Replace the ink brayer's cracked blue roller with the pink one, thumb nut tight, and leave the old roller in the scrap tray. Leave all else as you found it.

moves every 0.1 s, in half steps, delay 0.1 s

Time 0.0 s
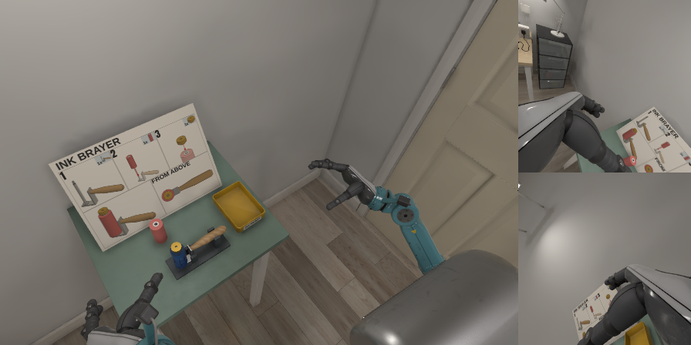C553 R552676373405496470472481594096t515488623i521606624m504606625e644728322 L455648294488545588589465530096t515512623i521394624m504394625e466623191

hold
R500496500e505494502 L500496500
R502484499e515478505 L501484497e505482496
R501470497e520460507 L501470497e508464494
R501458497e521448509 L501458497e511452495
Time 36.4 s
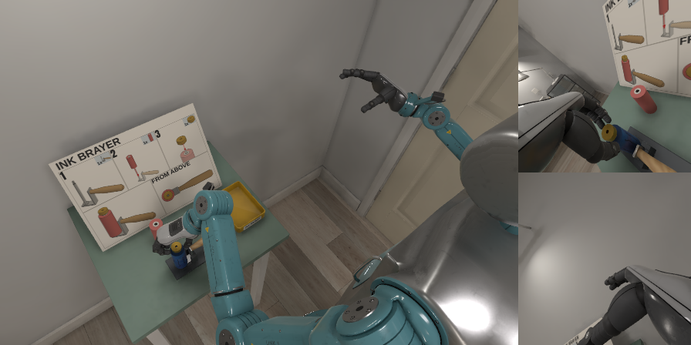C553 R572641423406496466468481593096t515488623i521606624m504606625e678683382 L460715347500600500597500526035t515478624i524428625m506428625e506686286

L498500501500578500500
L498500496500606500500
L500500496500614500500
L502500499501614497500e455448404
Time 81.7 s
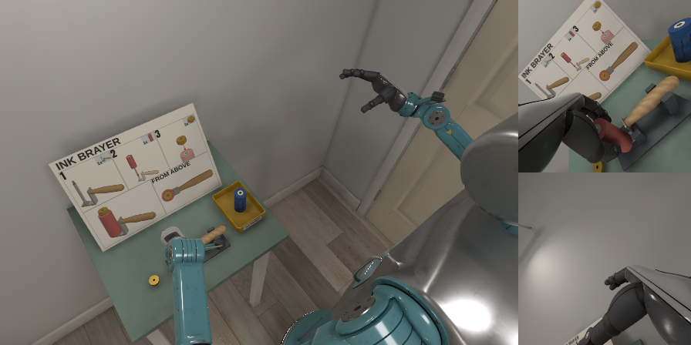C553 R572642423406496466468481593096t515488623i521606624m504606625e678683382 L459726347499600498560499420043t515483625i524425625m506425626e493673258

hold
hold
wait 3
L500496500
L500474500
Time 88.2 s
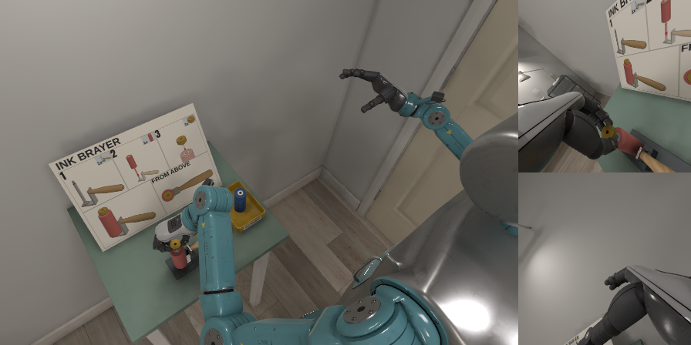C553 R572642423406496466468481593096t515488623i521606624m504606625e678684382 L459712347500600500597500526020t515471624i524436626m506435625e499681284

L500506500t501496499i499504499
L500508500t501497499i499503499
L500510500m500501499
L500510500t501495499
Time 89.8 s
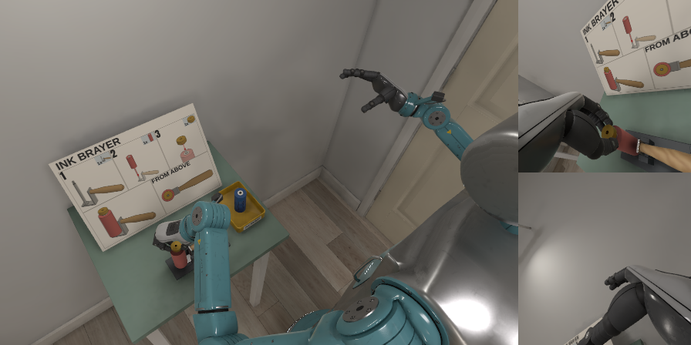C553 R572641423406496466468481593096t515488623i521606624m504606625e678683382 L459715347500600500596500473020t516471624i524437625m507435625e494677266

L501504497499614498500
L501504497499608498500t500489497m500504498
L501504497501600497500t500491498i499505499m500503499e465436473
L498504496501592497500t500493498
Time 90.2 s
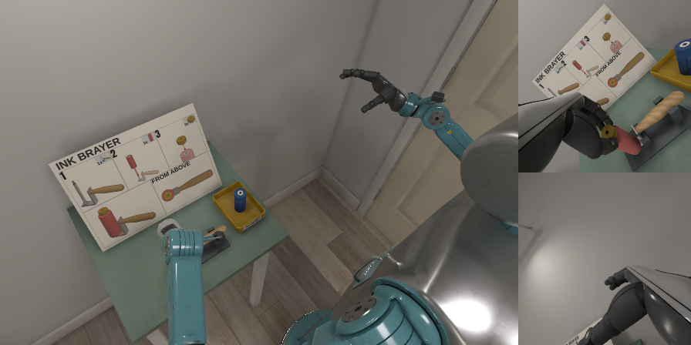C553 R572641423406496466468481593096t515488623i521606624m504606625e678683382 L460715347500600499546499411020t515471624i524437625m506435625e487663255

L497504497499588498500
L497504497500588500500m500503499
L497504497500592500500
L497504499499602498500t500490498i499506498m500504499
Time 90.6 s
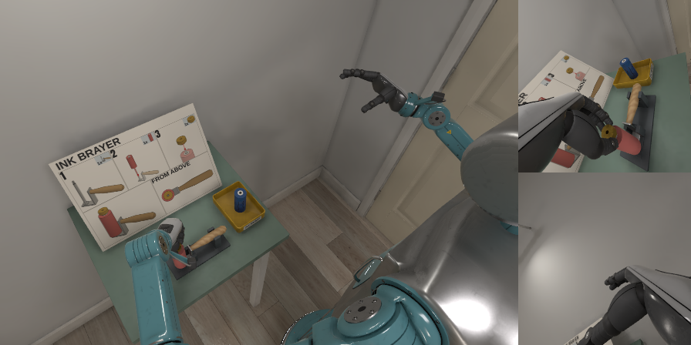C553 R572642423406496466468481593096t515488623i521606624m504606625e678683382 L459715347499600500482500402021t515471624i524436626m506435625e484661262

L498504501499610498500t500495499i500504499m500502499
L498504501500614500500t500499500i500501500m500501500
L500502500500594500500t500501500i500499500m500499500
L500500500497550499500t500502500i499498500m500498500
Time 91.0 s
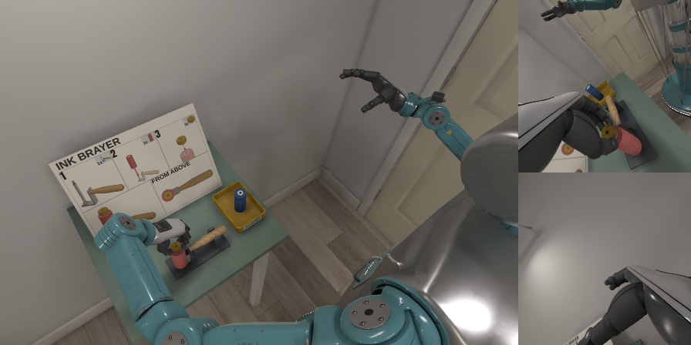C553 R572642423406496466468481593096t515488623i521606624m504606625e678683382 L459715347500600501418500443022t516472624i524435626m506435625e483658286

L500502500497494499500t499502500i500498500m500497500
L501502497498438501500t499502500i500497500m500497500
L500500496498402501500t499505500i500494500m500495500
L500498496500388500500
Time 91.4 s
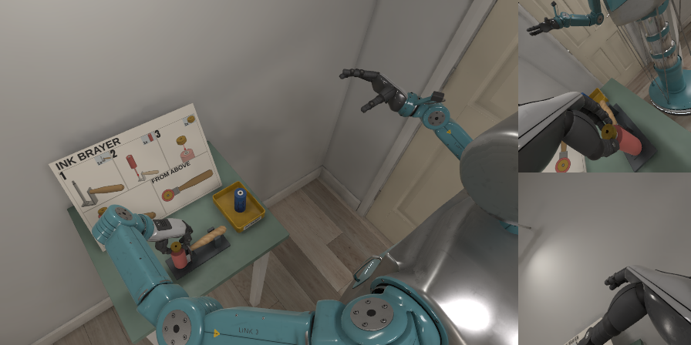C553 R572642423406496466468481593096t515488623i521606624m504606625e678683382 L459716347500600499429499429027t515474624i524433626m506432625e483661275

L502498499501388502500e506496389
L503500501503396501500e509492414
L505500502504402498500e524520444
L503498503503402501500e544558475
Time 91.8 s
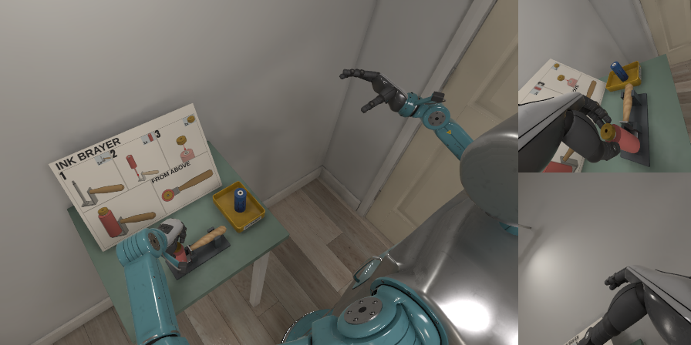C553 R572641423406496466468481593096t515488623i521606624m504606625e678683382 L459716346500600499501499400035t515478624i524428626m506428625e486663257

L501498502501398502500e557582502
L498498501501392502500
L498500501501388502500t500497500i500503500m500501501
L498500501501386502500t500494500i500506500m500504501
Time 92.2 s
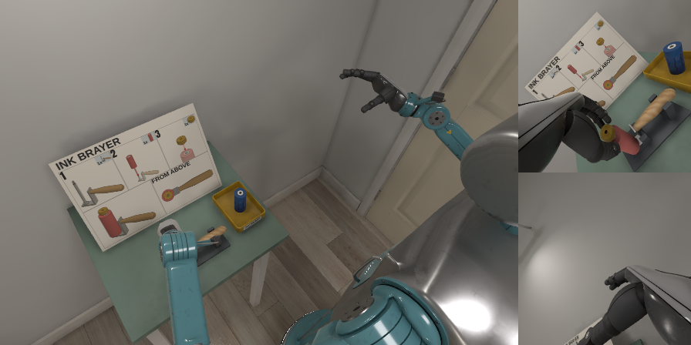C553 R572642423406496466468481593096t515488623i521606624m504606625e678683382 L460715347501600500570499429035t515479624i524428626m506428625e497678261

L501500502501386502500
L501500502498386501500t500495500i500505500m500506500
L501500502498392501500t501495499i500504499m500504499
L503500503496428502500t502481494i499510497m499510496
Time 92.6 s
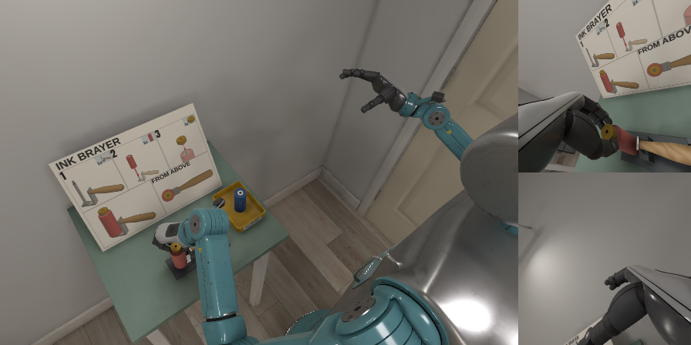C553 R572641423406496466468481593096t515488623i521606624m504606625e678683382 L459715347500600501600500504024t515473624i524434626m506433626e506686282

L503500501496476500500t504468487i498516494m499515493
L502500499497536499500t504468486i497516494m499515493
L499498498500586500500t504470488
L501498497500608500500t503473489i497515495m500514494e461476393
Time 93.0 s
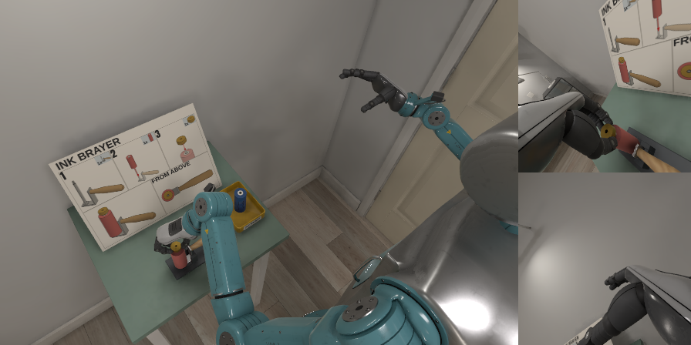C553 R572642423406496466468481593096t515488623i521606624m504606625e678683382 L460716347500600500600500506018t516469623i524436625m506435625e504686277

L501500497500614500500t502476491i498514496m500512495
L500500500499616498500t500479493i499511497m500509497
L500500500499614498500t499483494i499510497m500507497
L501500497499608498500t499487496i499508498m500506498
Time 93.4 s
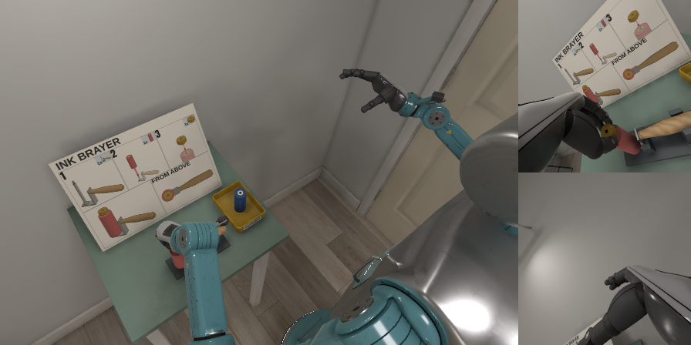C553 R572641423406496466468481593096t515488623i521606624m504606625e678683382 L459715347500600499571499430019t516469624i524435625m506435625e495676259

L499500498501602497500t499490497i499506498m501505498
L497500499501600497500t499491498
L497500499502598499500t499491498m501504499
L497500499502600499500t500489497m500505498
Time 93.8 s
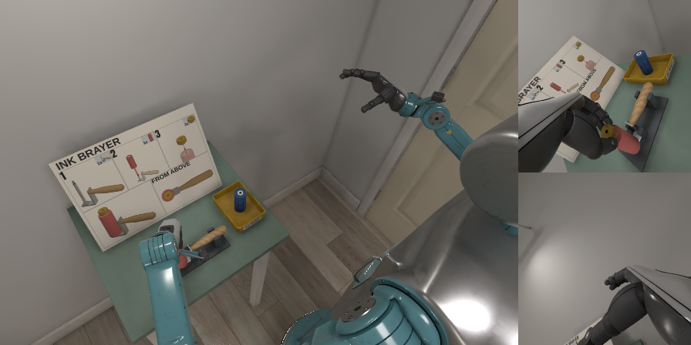C553 R572641423406496466468481593096t515488623i521606624m504606625e678684382 L459715346500600499504499400020t515471624i524436625m506435625e488667259

L498500501501608497500t500486496i499507498m500506498
L498500501499612498500t500492498i499504499m500504499
L499500503500614500500t500499500i500501500m500501500
L499500503500596500500t500501500i500499500m500499500
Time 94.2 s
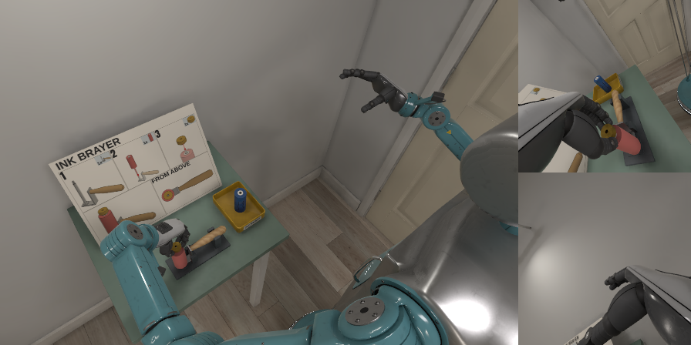C553 R572642423406496466468481593096t515488623i521606624m504606625e678684382 L459715346500600500432500427020t515470624i524435625m507435625e484663281

L501498502499554498500t500502500i500499500m500498500
L500500500498500501500t499502500i500498500m500497500
L501500497498442501500t499502500i500497500m500497500
L501500497500404500500t500506500i500495500m500495500
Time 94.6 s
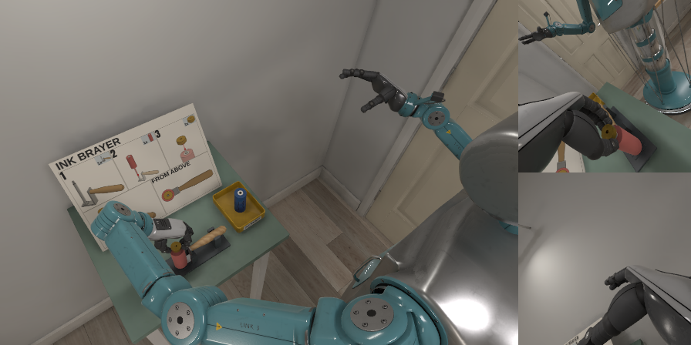C553 R572642423406496466468481593096t515488623i521606624m504606625e678684382 L459716347499600500416500445025t515473624i524433625m507432625e484662283

L501498497500388500500t500505500
L502498499500386500500e514510388
L503498503502390499500e525518414
L506500504504392500500i500499500e547552452
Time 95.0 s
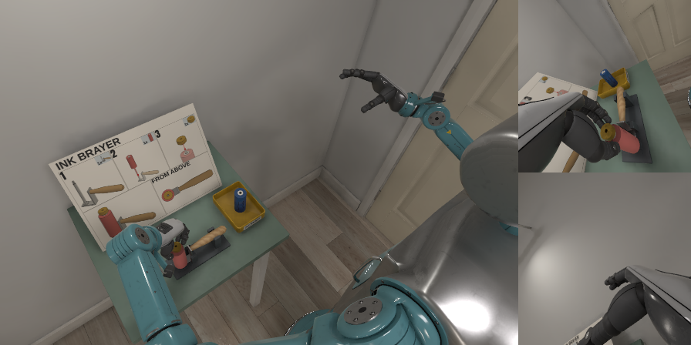C553 R572641423406496466468481593096t515488623i521606624m504606625e678683382 L459715346500600498482498402035t515478624i524429625m507428625e488667261

L503500501503390501500e562572483
L500498500501388502500
L498498501501386502500
L498498501501386502500t500496500i500503500m500504500
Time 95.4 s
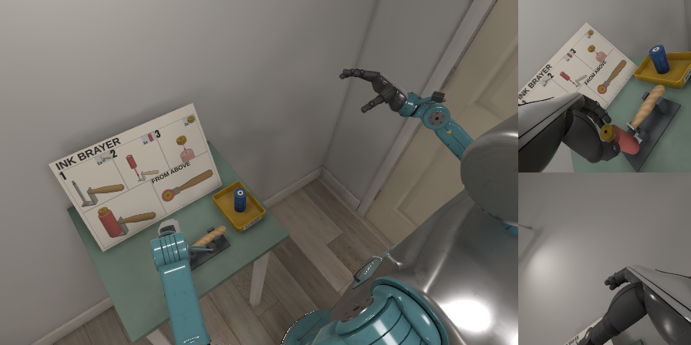C553 R572641423406496466468481593096t515488623i521606624m504606625e678683382 L460715347501600499559499419035t515478624i524428625m507428625e499681261

L499500503499386503500t500495500i500505500m500505500
L502500504499386503500m500505500
L502500504498386501500t500496500i500505500m500505500
L501500502498402501500t500499500i499500500m500501500
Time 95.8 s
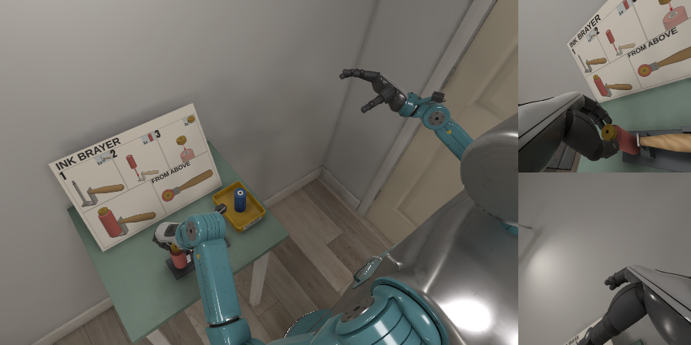C553 R572642423406496466468481593096t515488623i521606624m504606625e678683382 L459715347501600501600500491026t515474624i524433625m507433625e509689281

L503498503496444502500t502483495i499508498m499508497
L503500501498496501500t504465485i497517494m499517492
L500500500498552501500t506456477i497524491m499523489
L499500498498594501500t505461480i497521492m499521490
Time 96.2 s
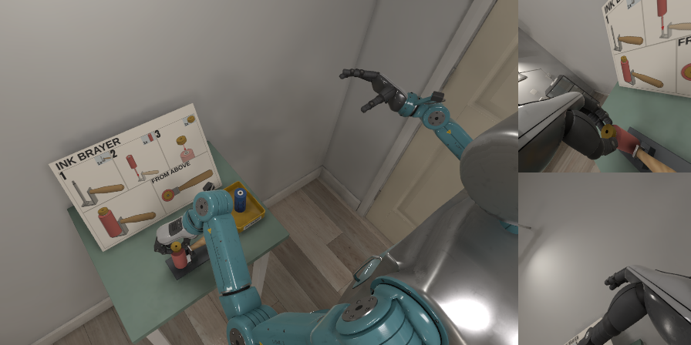C553 R572642423406496466468481593096t515488623i521606624m504606625e678683382 L460715347500600501599500517019t516469623i524435625m506435625e510689284

L501500497500612500500t504463482
L501500497499614498500t502467485i496517494m497517493
L500500500499614498500t501474490i497514496m500513495
L500500500501614497500t499481493i498510497m501509496
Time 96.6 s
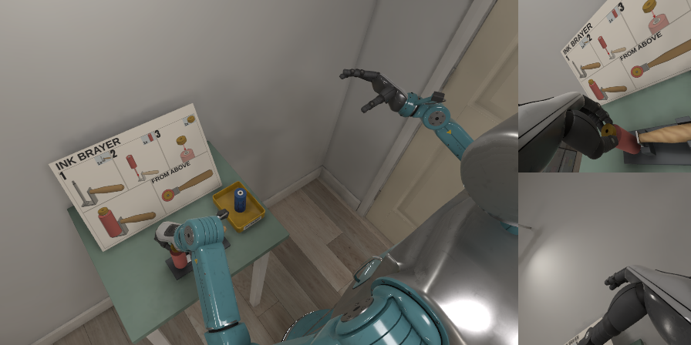C553 R572641423406496466468481593096t515488623i521606624m504606625e679683382 L460715347500600499581500441018t517469623i524435625m505436625e502683264

L499500498501612497500t498487496i499507498m501507497
L499500498502608499500t497493498i499505499m500504499
L498500501502608499500t498495499i499503499m500503499
L498500501499608498500t498492498i499505499m500505499
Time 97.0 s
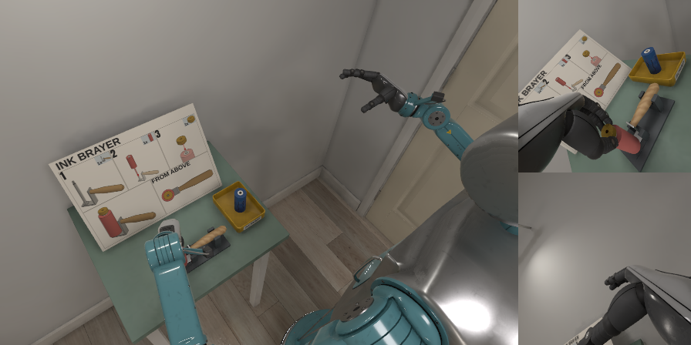C553 R572641423406496466468481593096t515488623i521606624m504606625e678683382 L459715346499600499513499401020t516470624i524435625m506435625e491672260

L497502499499610498500t499489497m500506498
L498502501501612497500t499490497m500505498
L498500501501614497500t500497499i500502499m500502499
L498500501500606500500t500501500i500499500m500499500
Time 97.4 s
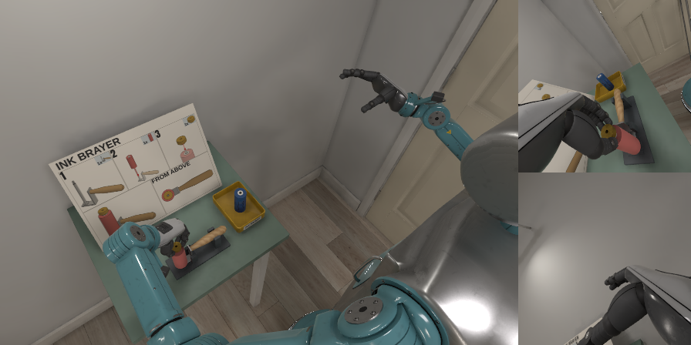C553 R572641423406496466468481593096t515488623i521606624m504606625e678683382 L459715347500600500436500423020t515470624i524435625m506435625e486665280

L501500502498566501500t500502500i500498500m500498500
L500498500498524501500t500502500i500498500m500498500
Lt500502500i500497500m500497500
L500500500t500505500i500495500m500495500
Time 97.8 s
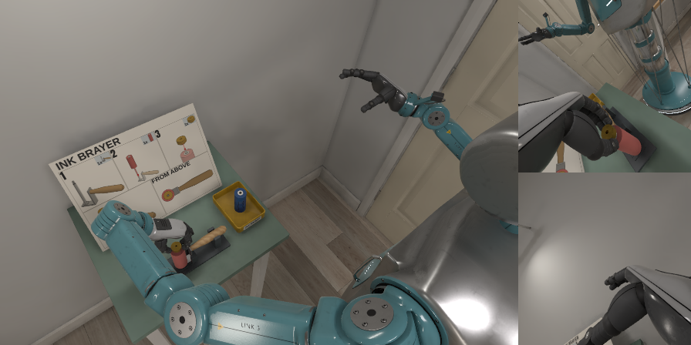C553 R572642423406496466468481593096t515488623i521606624m504606625e678683382 L459715347500600500411500454025t516473624i524433625m506433625e485660290

Lm500495500
hold
L500500500500476500500m500499500
L500502500500430500500
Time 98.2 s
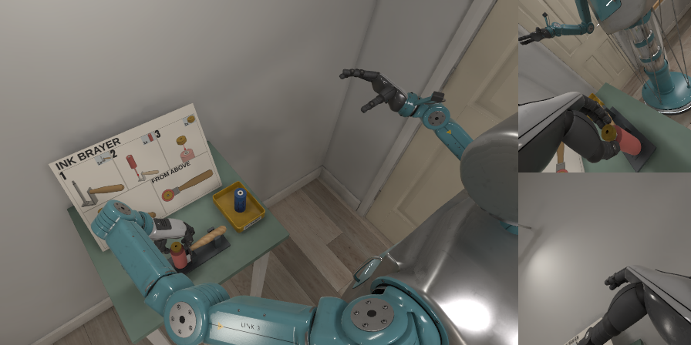C553 R572642423406496466468481593096t515488623i521606624m504606625e678683382 L459715347500600500412500453034t515477624i524429625m506428625e485661288

L499500498501398502500
L501498497501388502500
L502498499502388499500
L503498501504390498500e530530422
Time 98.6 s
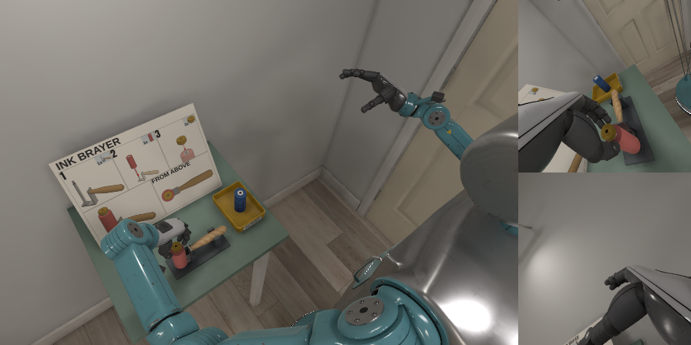C553 R572641423406496466468481593096t515488623i521606624m504606625e679683382 L459716346500600498466498406035t515478624i524429625m506428625e489669265

L503498501503394501500e543544452
L501500502503394501500
L501500502503392501500
L501500502501388502500e550556537
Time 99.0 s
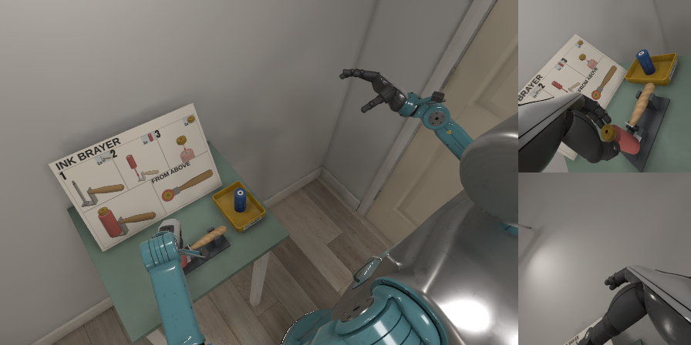C553 R572641423406496466468481593096t515488623i521606624m504606625e678683382 L459715347500600500543500410035t515478624i524429625m506428625e498679259

L499498503499386503500t500497500i500504500m500504500
L499498503498386501500t500496500m500505500
L501500502500388500500i500504500
L501502502498386501500t500497500i500504500m500505500
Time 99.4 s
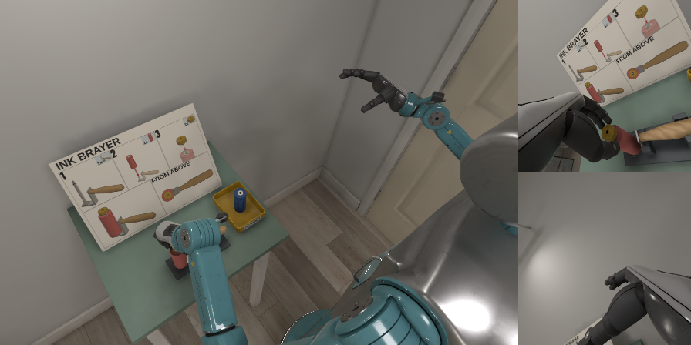C553 R572641423406496466468481593096t515488623i521606624m504606625e678684382 L459715347501600501596499472028t516475624i524432625m506432625e508689276

L502500504496404502500t500497500
L503498503496448502500i500503500
L503500501498502501500t500497499m500502499
L501500497500558500500t502475491i498512496m499513494
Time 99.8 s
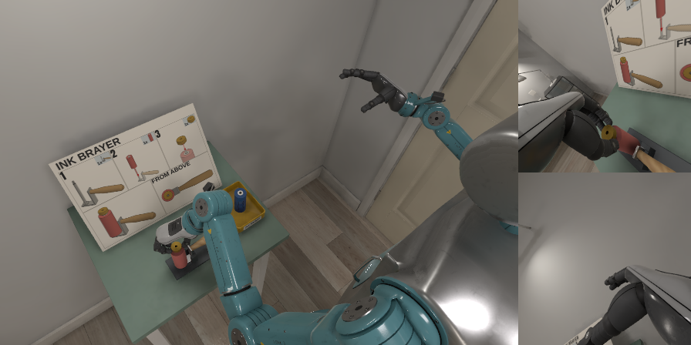C553 R572642423406496466468481593096t515488623i521606624m504606625e678683382 L460715347500600500597500524024t515473624i524435625m506434626e512689288

L499502498499596498500t505459480i497521492m499522489e469492405
L500500500498612501500t505458479i497522491m499522489
L500500500500614500500t503461480m500521490
L502500499499614498500t502465483i496520492m500519491
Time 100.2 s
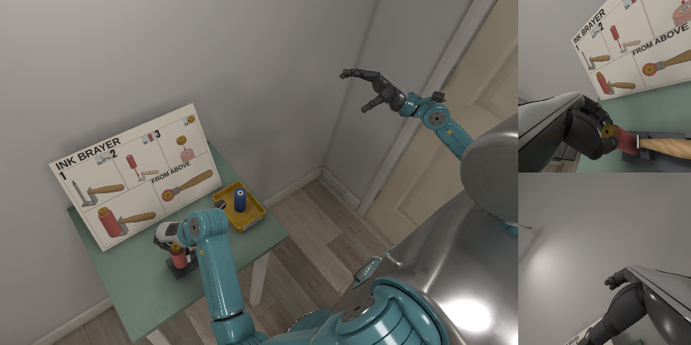C553 R572641423406496466468481593096t515488623i521606624m504606625e678683382 L459715347499600499590500457017t518469623i525437625m505437624e504686268

L502500499499614498500t501471488i496515495m500516494
L502500499501610497500t500477491i496511496m497513495
L499500498501608497500t500484495i497507498m499509497
L497502499501608497500t499492498i498504499m500506498
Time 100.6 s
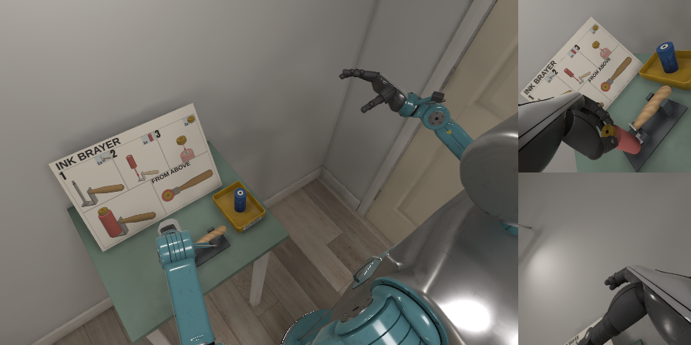C553 R572642423406496466468481593096t515488623i521606624m504606625e678683382 L460715347500600499530499405018t516470623i525437625m506436625e493674259

L496502500501608497500t499496499i499502499m500504499
L498502501499610498500t499497499m500503499
L498500501499612498500t499498500i499501500m500502500
L498500501499614498500t500499500i500501500m500501500
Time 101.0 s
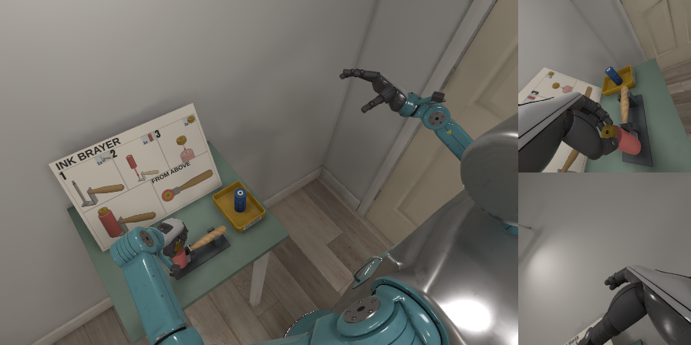C553 R572641423406496466468481593096t515488623i521606624m504606625e678683382 L459715347499600500452499412021t516472624i524436625m506436625e487667274

L498500501500604500500t500499500i500500501m500499500
L500498500500562500500t500501500i500499500m500498500
L502498499497512499500t500501500m500497500
L502500499498454501500t499502500i500498500m500497500
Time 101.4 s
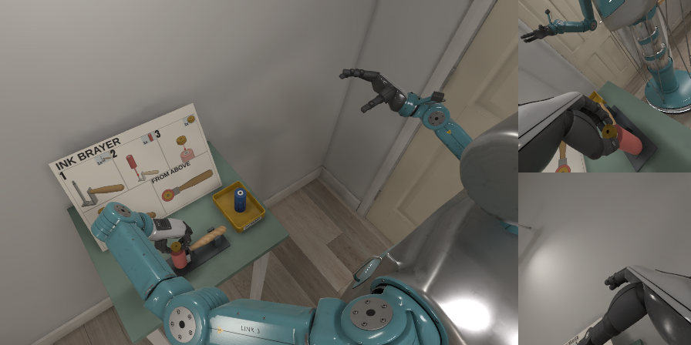C553 R572642423406496466468481593096t515488623i521606624m504606625e678683382 L459715347500600501412500453024t517473624i524434626m506434625e485661289

L500502500498408501500t499506500i500495500m500494500
L501500497500390500500i500495500
L501498497502388499500t499504500
L503498501502388499500e529528410
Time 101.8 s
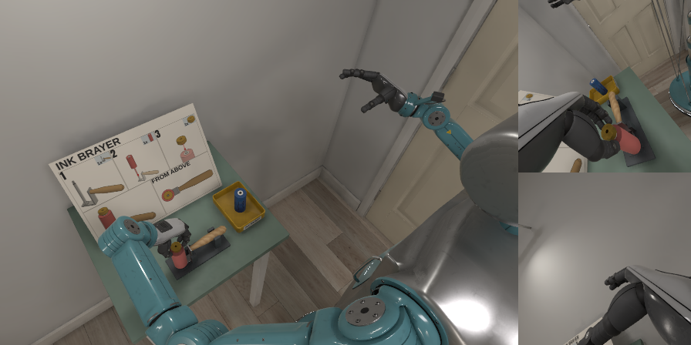C553 R572641423406496466468481593096t515488623i521606624m504606625e678683382 L459716347499600499458499409034t516478624i524430625m506428625e488669267

L505498502502390499500i500499500e543542441
L503498501503390501500e550552470
L500500500501388502500
L501500502501388502500
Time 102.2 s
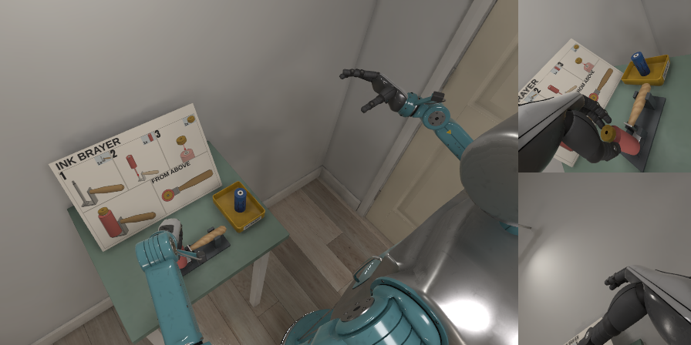C553 R572641423406496466468481593096t515488623i521606624m504606625e678683382 L460715347500600499538499407036t515479624i524428625m506428625e498679260

L501500502501388502500t500497500i499503500m500503500
L501500502501386502500t500495500i499505500m500505500
L501500502499386503500i500505500m500505500
L499500503498386501500t500496500i500505500m500505500
